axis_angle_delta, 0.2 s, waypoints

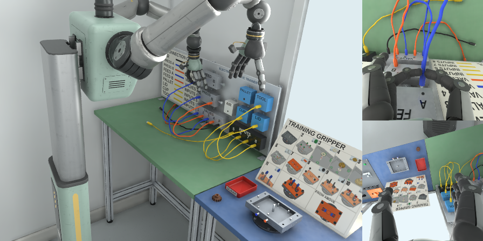R 479 -312 1337, 0 0 -100, 0 100 0, 126, tips 0 -75 145, 23 74 147, 0 74 147, -23 74 147. L 611 267 1115, 8 2 -100, -14 99 1, 3, tips 0 13 128, 23 -77 145, 0 -8 132, -23 -77 146. Base. Camera -312 -1207 1707, 46 78 -42, 88 -48 6

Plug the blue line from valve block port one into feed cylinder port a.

right thumb: 0.0 0.0 0.0; index: 0.0 0.0 0.0; middle: 0.0 0.0 0.0
left position: 0.8 0.3 0.6; gripper: 0.0; thumb: 0.0 -0.8 -0.4; index: 0.0 0.0 0.0; middle: 0.0 1.4 -0.9; ring: 0.0 0.0 0.0
